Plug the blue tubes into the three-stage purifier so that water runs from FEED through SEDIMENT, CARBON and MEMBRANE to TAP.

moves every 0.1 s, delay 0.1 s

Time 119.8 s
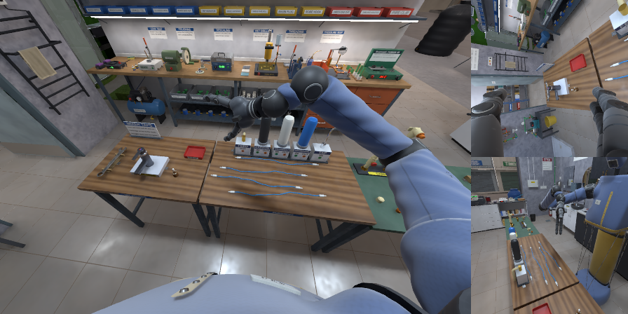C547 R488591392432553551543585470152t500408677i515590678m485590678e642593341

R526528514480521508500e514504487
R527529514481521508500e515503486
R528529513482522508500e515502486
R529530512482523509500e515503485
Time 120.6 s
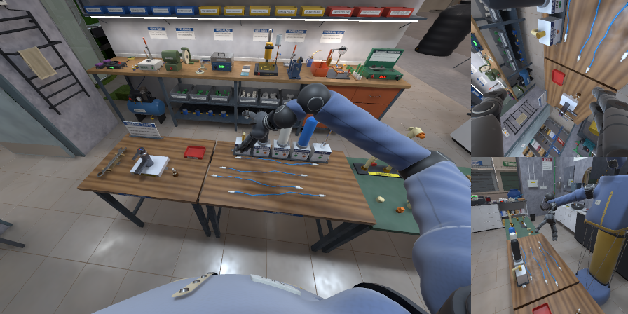C547 R514618404451567555483555418152t500408677i515590678m485590678e653596330

R532529506485524509500e514502484
R532529504486524508500e513502485
R533528503487524508500e512502485
R533527502487524508500e512502485
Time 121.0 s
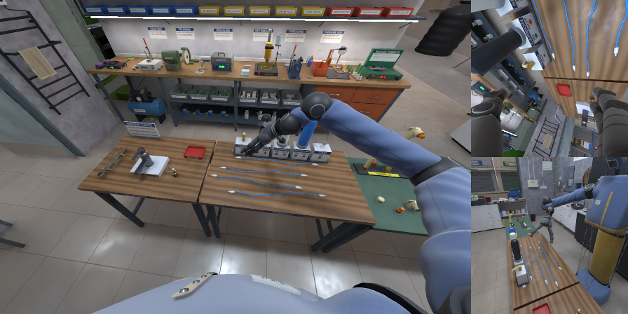C547 R530633408463575555444529423152t500408677i515590678m485590678e660597323

R532526501488524507500e511502487
R531525500489523507500e511500487
R531525499490523507500e511500486
R533524498491523506500e510500486
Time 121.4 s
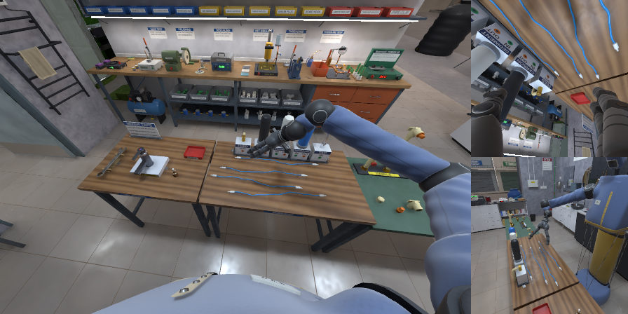C547 R545645409472580553417508444152t500408677i515590678m485590678e664597317

R531523497492523506500e509500487
R530522496492522506500e509500487
R529521496493521505500e510500487
R529520495494521505500e509500487
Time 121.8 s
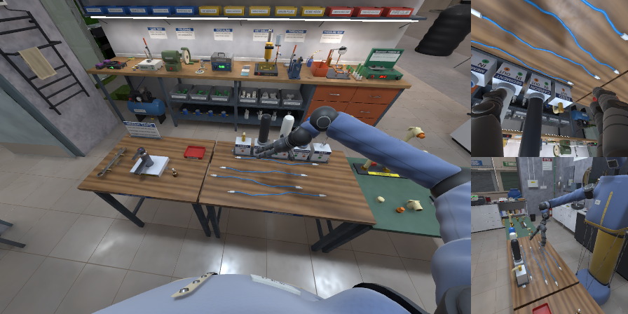C547 R559656408482584550403494474152t500408677i515590678m485590678e668597312

R528518494494520504500e509500488
R527517494495519504500e508498489
R525516494495518504500
R524515494496517503500
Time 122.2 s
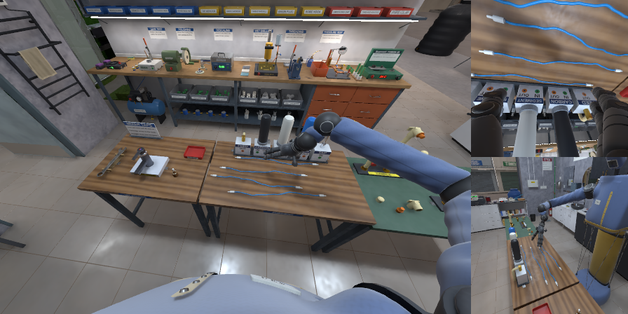C547 R572664406490587548401486505152t500408677i515590678m485590678e671597308

R523514494497517503500
R521513493497516503500
R519511493497514502500e506498492
R518509494498513502500e505496493
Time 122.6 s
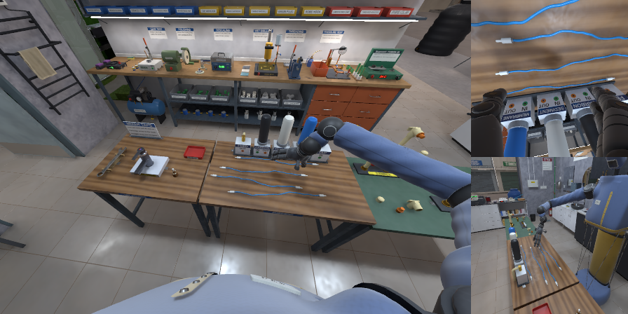C547 R582671403497589545406482529152t500408677i515590678m485590678e673597304

R517508494498512502500e506497492
R515508494498511502500
R512507495498509501500
R511506495499508501500
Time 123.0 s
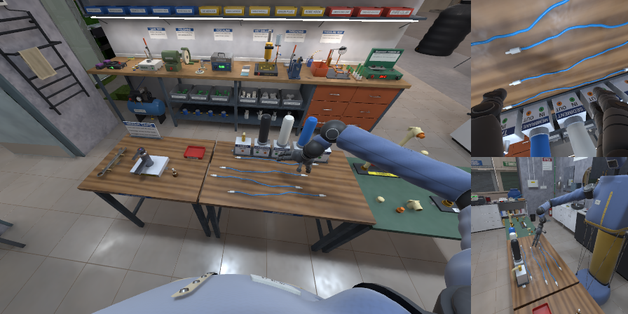C547 R589675401501591542412480544152t500408677i515590678m485590678e675596302

R509504496499507501500
R507503496499506500500
R505502497500504500500
R503501497500503500500
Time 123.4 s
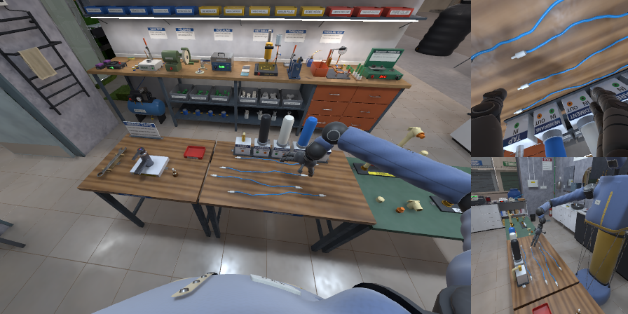C547 R593677400504591541418480553152t500408677i515590678m485590678e675596301

R502499498
hold
hold
hold
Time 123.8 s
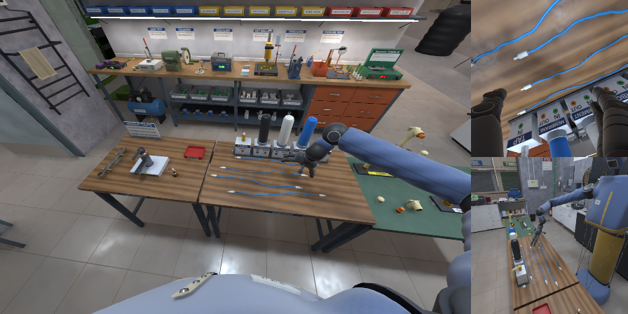C547 R595678399505591540419480556152t500408677i515590678m485590678e676597300

hold
hold
R498498498
R497497498
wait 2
Rt500501500i500499500m500499500e502496499
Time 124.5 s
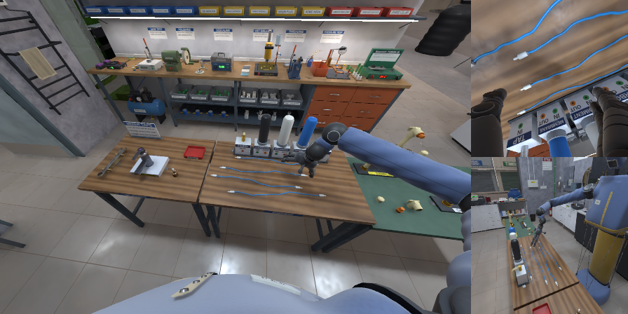C547 R594678399505591540419480556152t500408677i515590678m485590678e676596300

R500500499500501501500t500509500i500491500m500491500
R501501499499502501500t500512500i500488500m500488500e503493499
R501501500499503501500t500511499i500489499m500489499e503491501
R501501501499503501500t500508499i500490499m500490499e502492502
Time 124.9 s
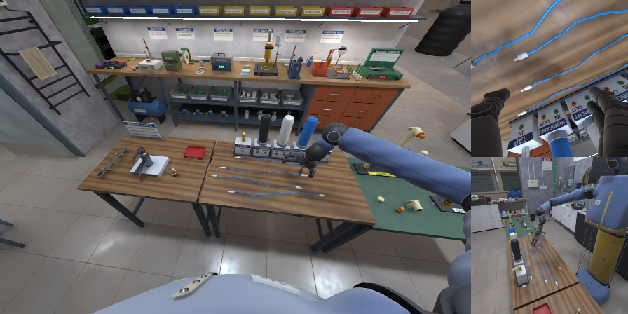C547 R595679399505592539421480557138t500419677i515580679m485580679e676594301

R502503500498504502500t500507500i500489500m500489500e502497500
R503504500498505503500t500506500i500488500m500488500
R504504501498506503500t500506500i500488500m500488500
R504505501498507503500t500507500i500488500m500488500
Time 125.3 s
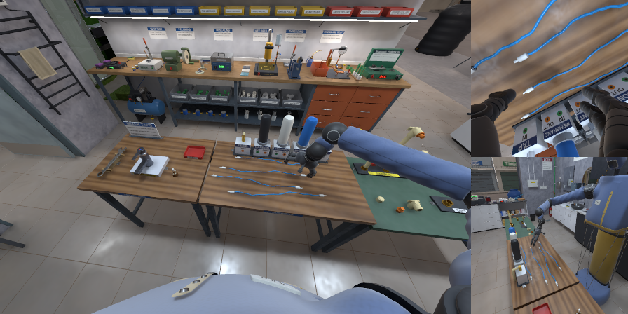C547 R597681400504593537426478563116t500427677i515566678m485566678e676593302

R503505501497507503500t500508500i500488500m500488500
R503505501497507503500t500508500i500488500m500488500
R504505502497507502500t500509500i500488497m500488497e499498503
R504505501497508502500t500509500i500488492m500488492e500494504
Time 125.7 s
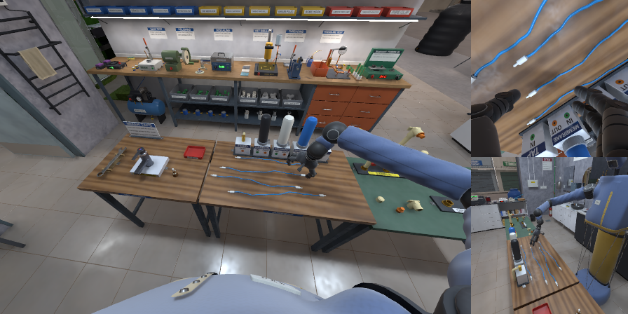C547 R598683400504594533433478570095t500435677i515553678m485553678e676594302

R504504501498508503500t500510500i500487486m500487486e500493503
R504504500497508503500t500510500i500488486m500488486e500495503
R504503501497508503500t500510496i500491490m500491490e499498503
R503504501497507502500t500512490i500497496m500497496e498501503
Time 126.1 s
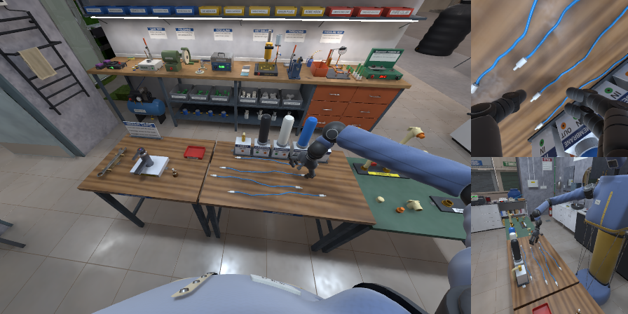C547 R600686401504596529442479579066t500447677i515536665m485536665e675591304

R503505501497507502500t500512485i500498498m500498498e498499504
R503504501497508502500t500512486e499495505
R503503501497508502500t500509496i500497499m500497499e499495505
R503503501497508502500t500507503i500491497m500491497e499495505
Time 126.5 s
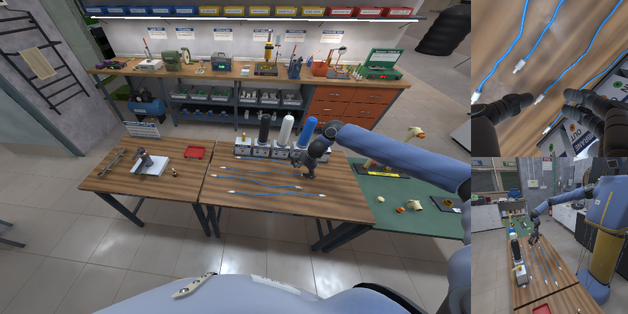C547 R602689402503597524453480586045t500463662i515531660m485531660e674590306

R503504500497508502500t500496503i500500501m500500501
R503504501497508502500t500499496i500502501m500502501e498495505
R502503501497507502500t500500495e498493506
R503503501497508502500t500500497i500499500m500499500e498493506
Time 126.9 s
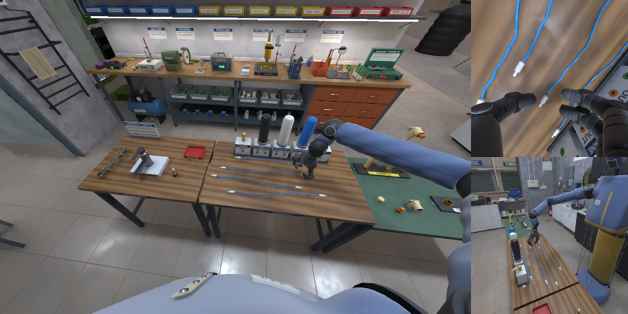C547 R604691402502598519464483592040t500465662i515529660m485529660e674588309

R503505500497508501500t500510495i500492497m500492497
R503504501497508501500t500501499i500501500m500501500
R503505501497508502500e497500505
R503504501497508502500e498496505
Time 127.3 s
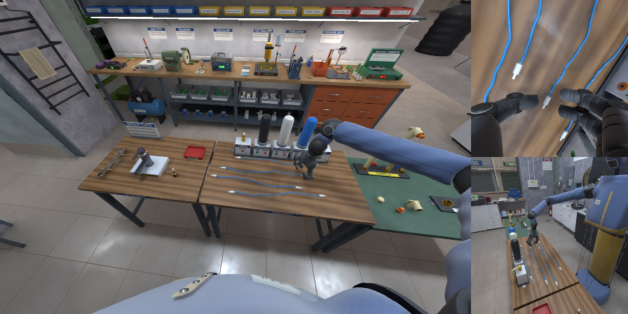C547 R606694403502599514476487596031t500472657i515526658m485526658e672587311

R503504501497508501500e497497506
R503504500497508501500e496497507
R503505501497508501500e496495508
R503505501497508501500e496495508
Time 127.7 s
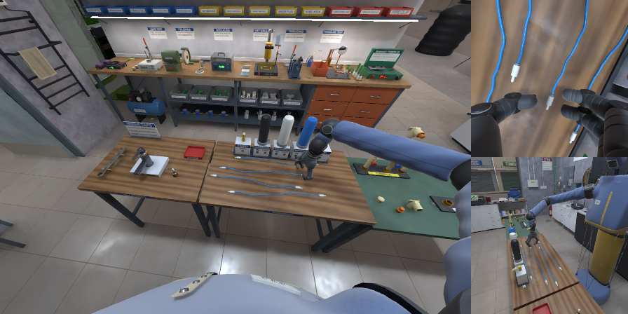C547 R607696404501600509488491599039t500468658i515530660m485530660e671585314

R503505501497508500500e495497508
R503505501497508500500e495498507
R503506500498507501500e496500505
R503506501498506501500
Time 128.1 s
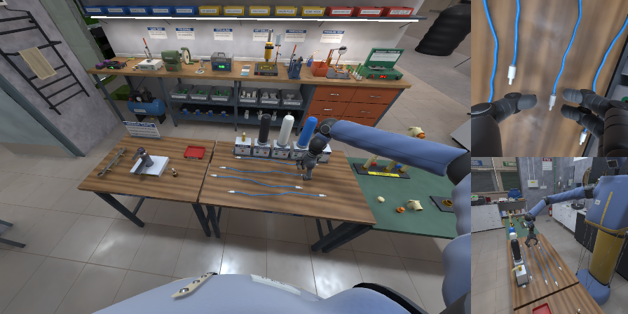C547 R609700404501600504501496600039t500468658i515530660m485530660e669583318

R502505500498505500500
R501504500498505500500
R501504500498504500500
R501503500499503500500
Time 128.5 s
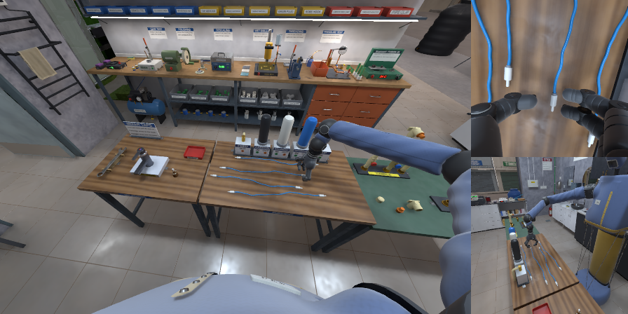C547 R610703405500600501509499600039t500468658i515530660m485530660e667584319

R501502500
R501501499500501500500
R500500499500501500500
hold
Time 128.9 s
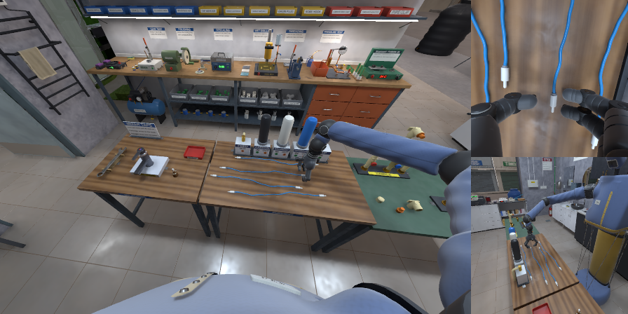C547 R611704405500600500512500599039t500468658i515530660m485530660e667585319

hold
R498504503500501500500t500505500i500495500m500495500
R497509506
R497512505500501499500
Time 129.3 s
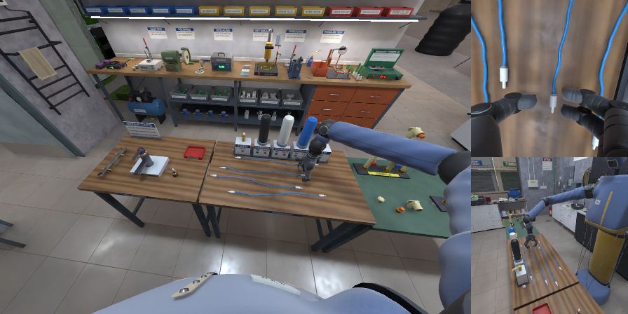C547 R611705406500600500513500599038t500469658i515530660m485530660e666585320

R497512504t500503500i500495500m500495500
R498511501
R500508499t500502500i500495500m500495500
R500504499500500500500t500503500i500495500m500495500
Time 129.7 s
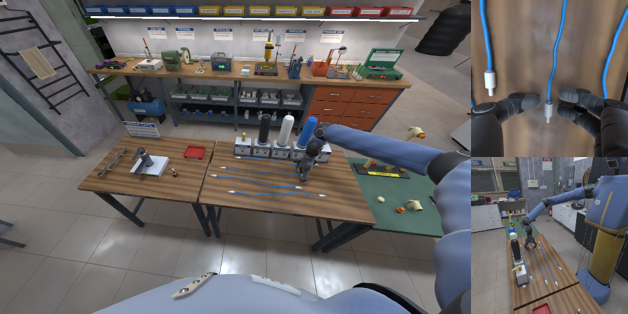C547 R610711407500600500514500599026t500474658i515523660m485523660e664588322

hold
Rt500503501i500496501m500496501
R499501498t500503501i500496501m500496501
Rt500504501i500496501m500496501
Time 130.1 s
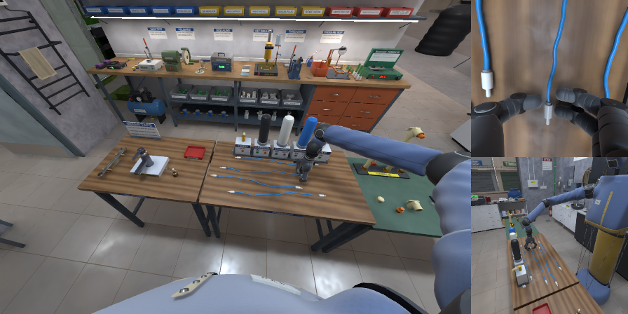C547 R611712408500600500514500599018t500477658i515518660m485518660e663589322

R499500498t500504500i500495500m500495500
Rt500504500i500495500m500495500
R499499499t500504500i500495500m500495500
Rt500499500i500495500m500500501
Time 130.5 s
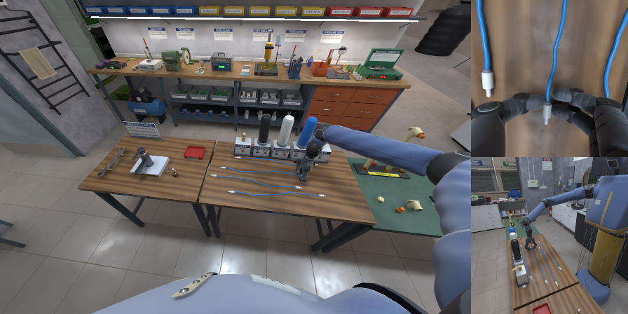C547 R611712408500600500514500599008t500481659i515512660m485513660e663589322

R499499498i500495500m500501500
Rt500505498i500497498m500496498
Rt500514493i500492495m500489495
Rt500522487i500486490m500482490
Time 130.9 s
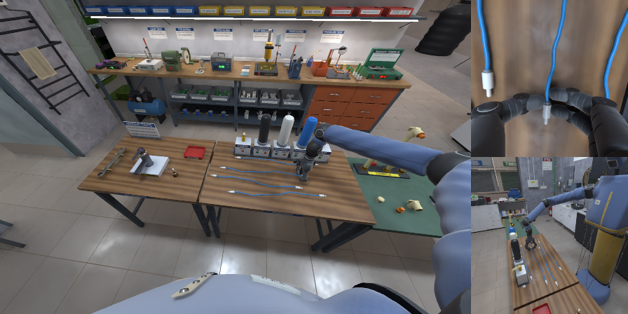C547 R611712408500600500514500599005t500483658i515508659m485512660e663589322

Rt500522486i500484490m500480489
hold
Rt500518489i500487492m500482490
hold
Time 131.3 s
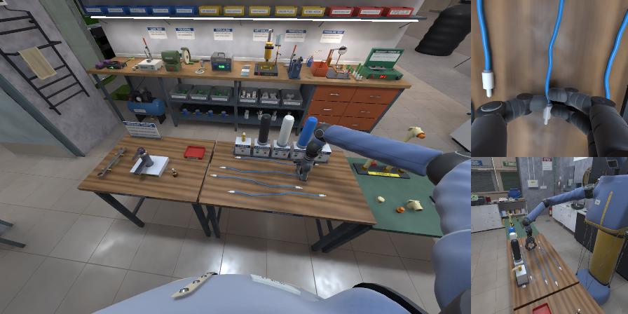C547 R611712407500600500514500599000t500486657i515506658m485512660e663589322

R499497499i500487492m500482490
R498492500i500488493m500482491
R497487501500499500500t500514492i500490495m500485493
R496483501500494500500t500512494i500492496m500486494
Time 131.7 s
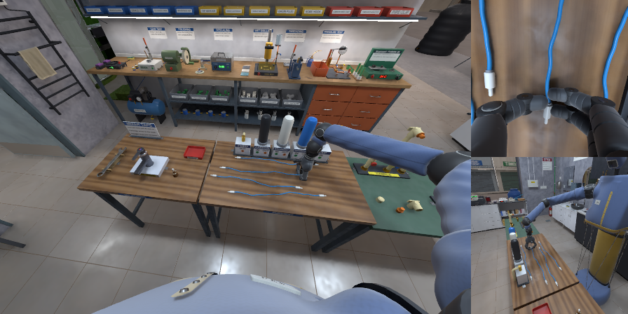C547 R610710408500600500513500599000t500486657i515506659m485512660e663589322

R495483501501489500500t500512493
R494482502501485500500i500491495
R493483502500483500500e499490505
R492485503500482500500e497491507
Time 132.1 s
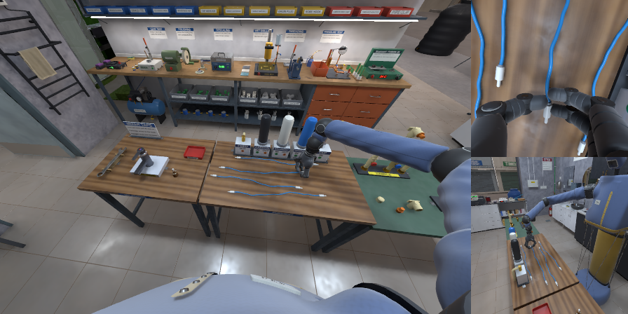C547 R608703409500600501492499600001t500486658i515506659m485512661e664584323

R491486503500481500500t500514492i500490494m500485492e497493506
R490488503501481499500t500516490i500489493m500483490e496494507
R490489504501482499500t500518488i500487491m500481489e496493507
R489490504501482500500
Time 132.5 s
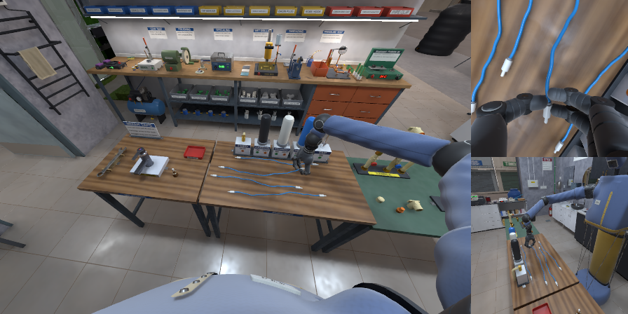C547 R605698410501600502468499595001t500486658i515506659m485512661e664581325

R489492503500482500500
R489493504500482499500i500487492
R488494505501482499500
R488495505501482499500
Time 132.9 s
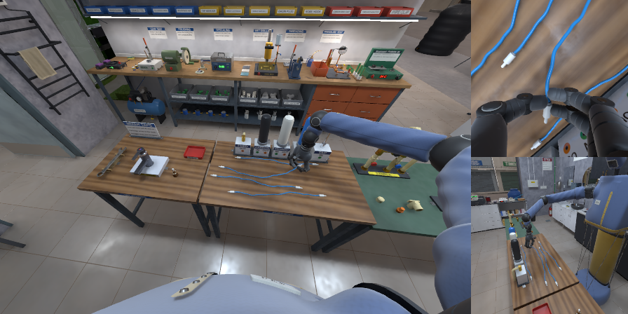C547 R600695413501600503441498581000t500486658i515506659m485512661e661578328

R489496505501481500500
R489497506500482500500
R489498506500482499500
R488499507501482499500
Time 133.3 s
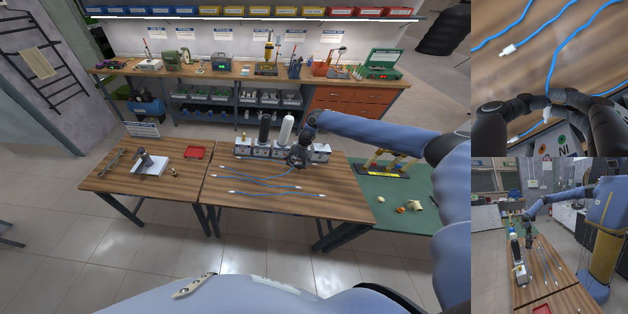C547 R595695416500600503421498562000t500486658i515506659m485512661e658578332

R489500507501482499500e492498508
R489500508501481499500e490495511
R489501509501481499500e490498510
R490502509501482499500e489501510
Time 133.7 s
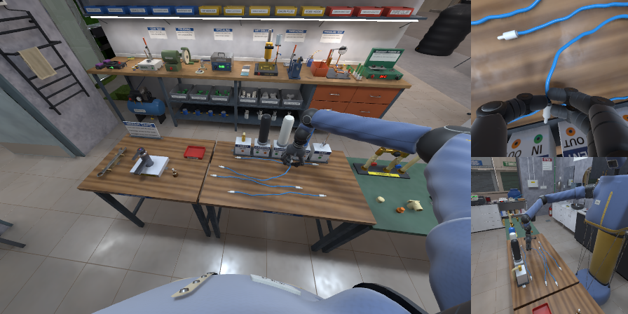C547 R591696420501600504407499537000t500486658i515506659m485512661e654576336

R491504510501482499500
R492505512501482499500
R494505512501484499500
R496504511501487499500
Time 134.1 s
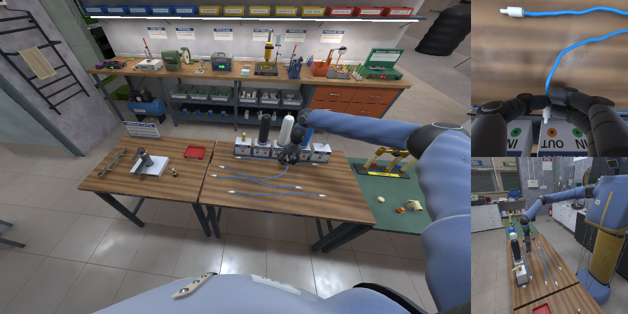C547 R588698424501600505401500515000t500486658i515506659m485512661e651576339

R498504509501490499500
R499503507
R499502505500498500500
hold
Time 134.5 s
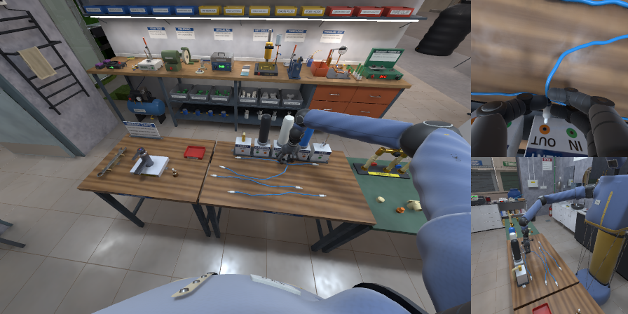C547 R588701428501600506400500502000t500486658i515506659m485512661e647577342

hold
hold
hold
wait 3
R499497506500502500500
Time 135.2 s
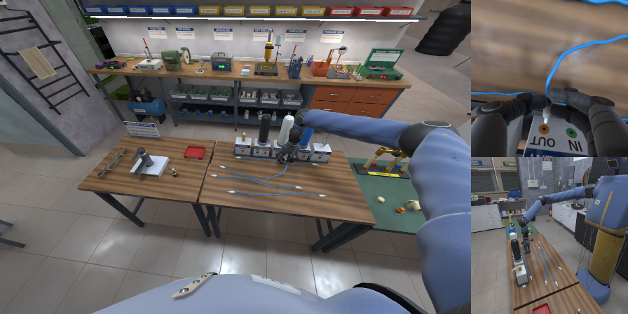C547 R588701428501600506400500502000t500486658i515506659m485512661e647577342

R499497512500504500500
R499499511
R500502507
R501503505
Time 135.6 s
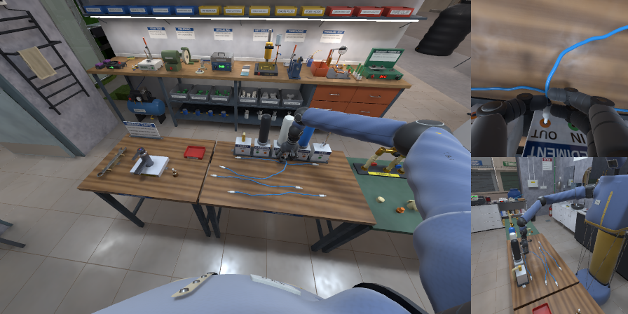C547 R588701433501600505400500506000t500486658i515506659m485512661e644577344

R501503505
R500500506501500499500
R499498506
R500497504t500519487i500486491m500480488
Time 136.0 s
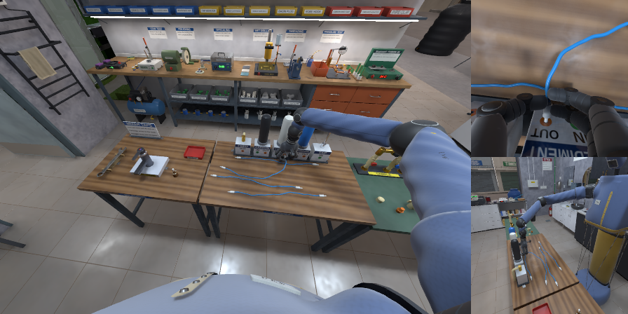C547 R588702435501600506400501506000t500486658i515506659m485512661e642578346

Rt500521486i500485490m500479487
Rt500522484i500484489m500478486
hold
Rt500522485
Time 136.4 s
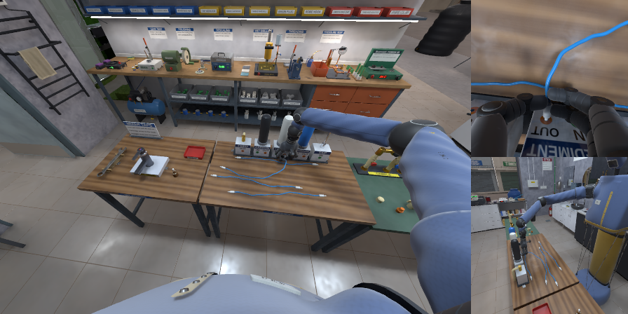C547 R588702436501600506400501506000t500486658i515505659m485512661e642578346

hold
R500497502
R500497506
R500497510
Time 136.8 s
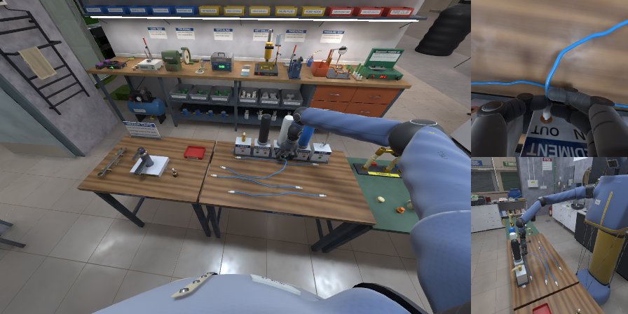C547 R589702437501600506400501506000t500486658i515506659m485512661e641578346

R501496513
R501496515
hold
R500496508
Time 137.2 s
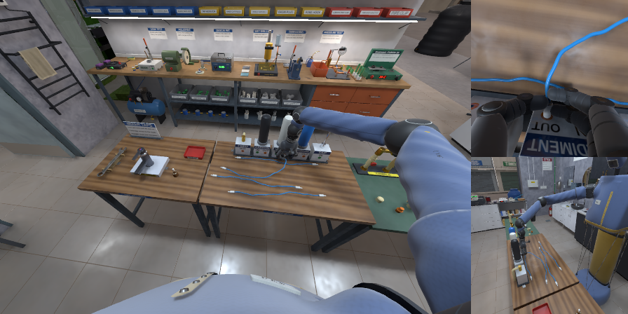C547 R589702439501600506400501506000t500486658i515506659m485512661e640579348

R500497503e499498501
R499497500e501498499
R499497498e501499499
R499497497
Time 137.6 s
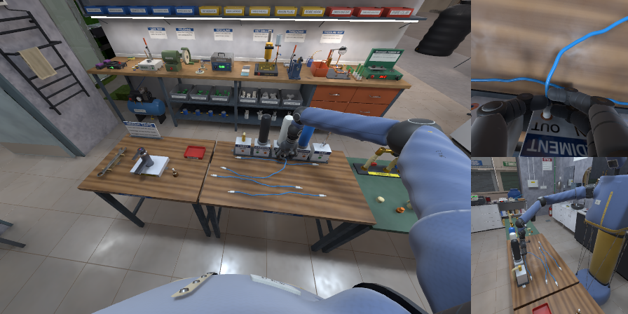C547 R589702438501600507400501506000t500486658i515505659m485512661e641578346

hold
R498497499
R499497500
R499497501
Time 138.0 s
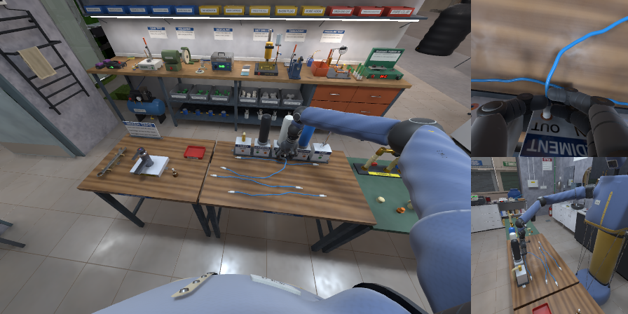C547 R589702437501600506400501506000t500486658i515505659m485512661e641577346

hold
R499497501
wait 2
R499497499t500520485i500486490m500479487
R499496498t500508494i500498496m500492493
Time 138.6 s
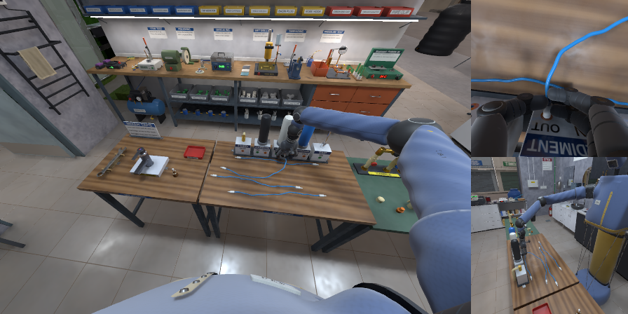C547 R589702438501600506400501506000t500486658i515505659m485512661e641577346

R497491496t500492500i500516500m500510498
R493484493501500500500t500482501i500523501m500516499
R482476488504498500500t500481500i500524501m500521500
R471474485507495499500t500487501i500514501m500513501
